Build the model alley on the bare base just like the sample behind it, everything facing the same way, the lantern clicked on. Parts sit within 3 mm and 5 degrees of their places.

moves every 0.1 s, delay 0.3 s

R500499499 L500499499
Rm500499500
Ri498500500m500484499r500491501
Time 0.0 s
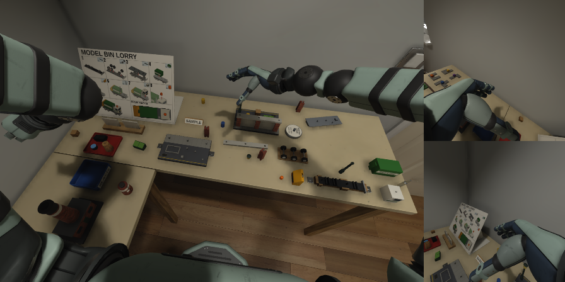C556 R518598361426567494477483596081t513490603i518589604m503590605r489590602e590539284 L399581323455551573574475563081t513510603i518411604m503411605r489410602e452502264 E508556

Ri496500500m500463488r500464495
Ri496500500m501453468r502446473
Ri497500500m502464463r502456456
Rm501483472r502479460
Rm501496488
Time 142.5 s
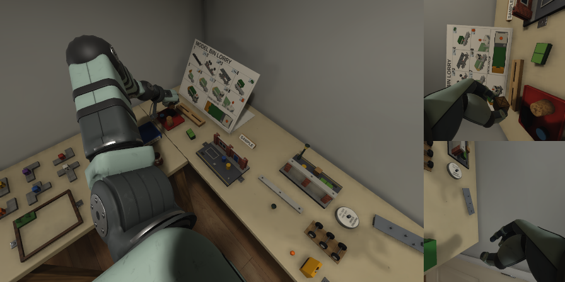C553 R645616222543588481542500591015t513520605i513559605m505536563r491534555e583514187 L455648413480588543409500458010t513477604i513445605m505462553r492464547e442553336 E550553

B493463499
B495475499
B498487500
hold
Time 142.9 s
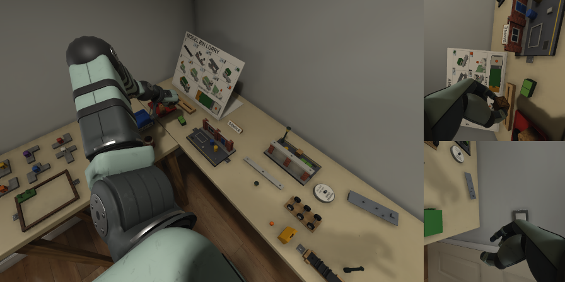C553 R645616222543588481542499591015t513520605i513559605m505536563r491534555e581514190 L454648414480588543409500458010t513477604i513445605m505462553r492464547e441553339 E550553

hold
hold
hold
hold
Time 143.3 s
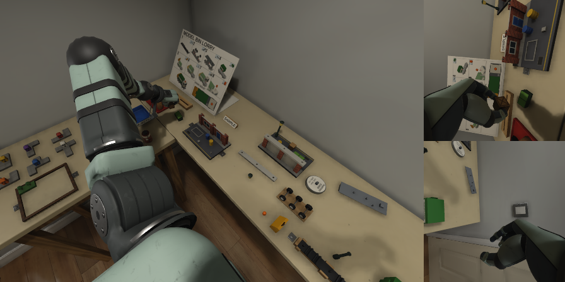C553 R645616222543588481542500591015t513520605i513559605m505536563r491534555e581514191 L454648414480588543409500458010t513477604i513445605m505462553r492464547e440553340 E550553

hold
hold
hold
hold
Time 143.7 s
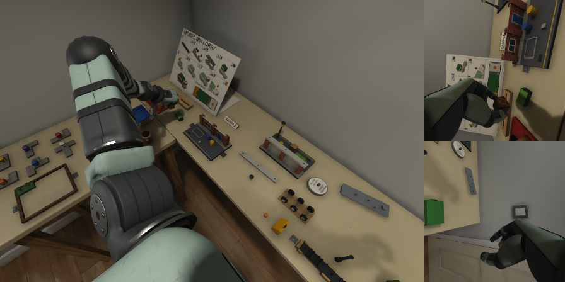C553 R645616222543588481542500591015t513520605i513559605m505536563r491534555e581514190 L455648413480588543409500458010t513477604i513445605m505462553r492464547e441552339 E550553

hold
L501492497500502500500
L503486494500504500500t502486496r500499500
L507486490500509500500
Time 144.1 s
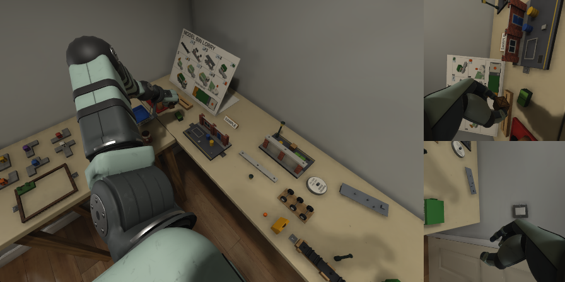C553 R645616222543588481542500591015t513520605i513559605m505536563r491534555e581514189 L455649413480588543409500458010t513477604i513445605m505462553r492464547e441553339 E550553

L511491486500513500500
L513495483500517500500
L513498482500518500500
L514500481500519499500
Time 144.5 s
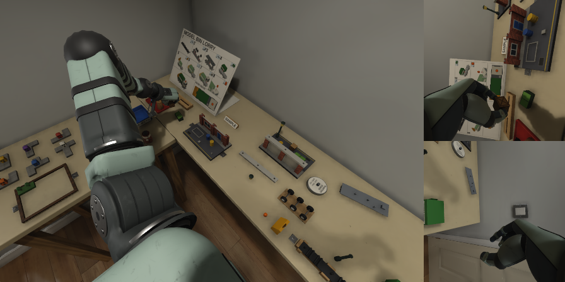C553 R645616222543588481542500591015t513520605i513559605m505536563r491534555e581514190 L458644410485588545405500469010t514477604i513445605m505462553r492464547e442549338 E550553

L515501482500519499500
L514502482500519500500
L514503482500519500500
L515504482500519500500
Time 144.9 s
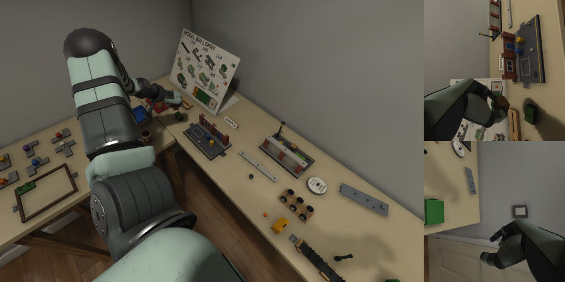C553 R645616222543588481542500591015t513520605i513559605m505536563r491534555e581514190 L463644404497588547400501492010t514477604i513445605m505462553r492463547e442549338 E550553

L515505482500519500500
L515506482500519500500
L515507482500519500500
L514509482499519500500
